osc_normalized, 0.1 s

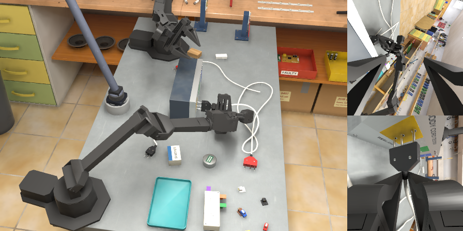R 398 47 70, -46 77 -44, -7 45 89, 8. L 281 129 258, 83 -41 -38, 48 15 87, 66. Camera 597 -1066 1107, -23 68 -69, 95 31 -1

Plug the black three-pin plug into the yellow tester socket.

[-0.001, 0.013, 0.006, 0.001, -0.009, -0.005, 0.89, -0.001, 0.002, 0.000, 0.000, 0.000, 0.000, -0.98]
